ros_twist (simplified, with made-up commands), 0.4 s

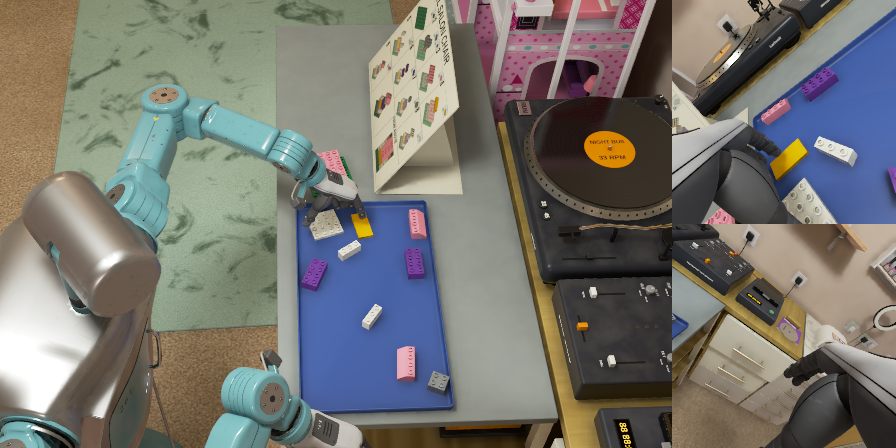R 533 -131 249, 0 0 -100, 100 0 0, 96, tips 15 -12 123, 21 106 124, 4 106 125. L 424 482 49, -8 -4 -100, -90 -42 9, 72, tips 15 12 123, 15 -106 124, 6 -44 74. Base. Camera 614 -685 1500, -10 62 -78, 98 18 2

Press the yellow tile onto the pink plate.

right_twist: {linear: {x: 0.000, y: 0.000, z: 0.000}, angular: {x: 0.00, y: 0.00, z: 0.00}}
right_gripper: {position: 0.096}
right_thumb: {thumb_x: 0.000, thumb_y: 0.000, thumb_z: 0.000}
right_index: {index_x: 0.000, index_y: 0.000, index_z: 0.000}
right_middle: {middle_x: 0.000, middle_y: 0.000, middle_z: 0.000}
left_twist: {linear: {x: 0.000, y: -0.001, z: -0.007}, angular: {x: 0.00, y: 0.00, z: 0.00}}
left_gripper: {position: 0.072}
left_thumb: {thumb_x: 0.000, thumb_y: 0.000, thumb_z: 0.000}
left_index: {index_x: 0.000, index_y: 0.000, index_z: 0.000}
left_middle: {middle_x: 0.000, middle_y: 0.000, middle_z: 0.000}
cmd_vel: {linear: {x: 0.000, y: 0.000}, angular: {z: 0.000}}
